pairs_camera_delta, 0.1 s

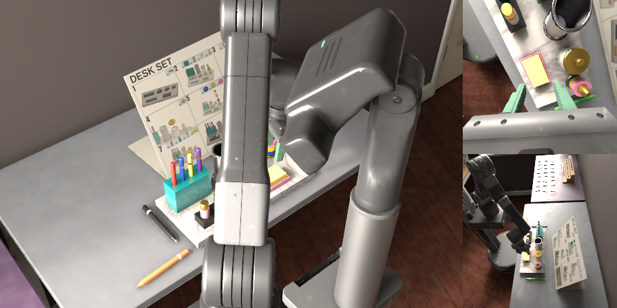R 107 -13 1498, -6 73 68, -37 -65 66, 50. Base. Camera 1926, -2 -74 -67

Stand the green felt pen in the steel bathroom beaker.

position x=+21 y=-36 z=-5 rotation rx=+0.4 ry=+9.2 rz=+13.8 grip=-18 | base forward=+0 left=+0 turn_left=+0.0
